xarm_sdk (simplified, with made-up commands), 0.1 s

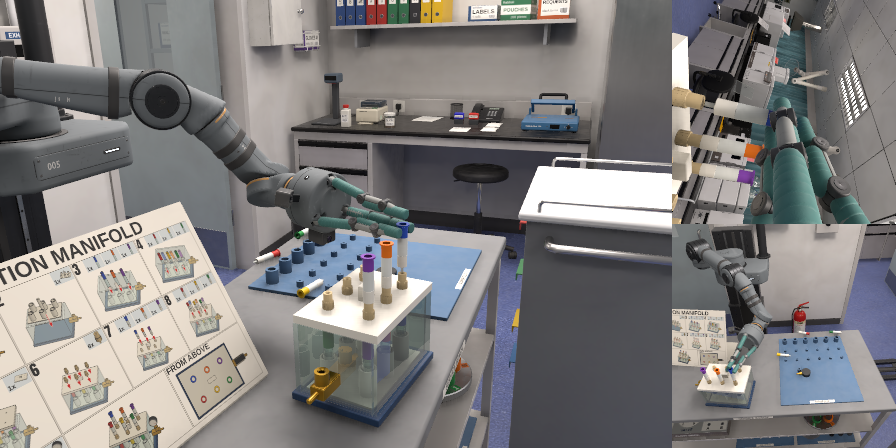R 719 79 238, 94 -34 -4, 31 80 51, 17. Base. Camera 967 -698 509, -39 87 -31, 92 40 -3
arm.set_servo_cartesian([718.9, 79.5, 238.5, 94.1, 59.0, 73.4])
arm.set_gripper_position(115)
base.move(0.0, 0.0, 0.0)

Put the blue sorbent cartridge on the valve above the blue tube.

arm.set_servo_cartesian([719.2, 79.0, 229.5, 94.1, 59.0, 73.4])
arm.set_gripper_position(0)
base.move(0.0, -0.1, 0.0)
